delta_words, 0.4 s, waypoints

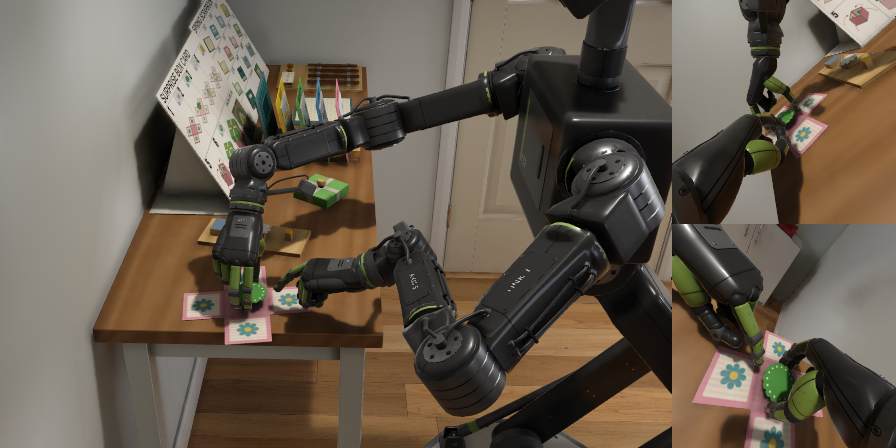R -139 799 1082, -1 100 -3, -16 -3 -99, 59, tips 15 10 125, 23 84 126, 6 83 125, -10 41 64, -22 40 57. L -31 807 1047, -35 93 8, 91 36 -20, 0, tips 33 -78 95, 29 -110 121, 5 -40 64, -10 -38 58, -22 -37 55. Base. Camera 1626, 1 52 85, 100 -2 0

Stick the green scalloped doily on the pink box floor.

R left 4 down 7 away 1 close 3t500502500i500499500m500500500r500500501l500500500 L left 5 down 1 away 1 tipaway 0t500500500i500499500m500500500r500500500l501500500 B500500500
